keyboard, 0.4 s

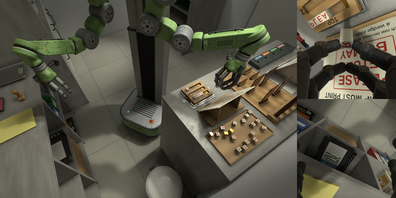R -521 616 540, 0 100 0, 89 0 -45, 126, tips 18 -74 147, 18 74 147, -18 74 147, -18 -74 147. L 355 603 523, -31 91 -26, 95 31 -4, 13, tips 18 14 146, 18 -15 146, -18 -7 143, -18 6 143. Base. Camera 736, -3 80 60, 100 4 0

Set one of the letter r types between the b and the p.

L> a88 f26 w10 k15 e31 l6 x13 thumb 0 2 1 index 0 -2 1 middle 0 -2 1 ring 0 2 1
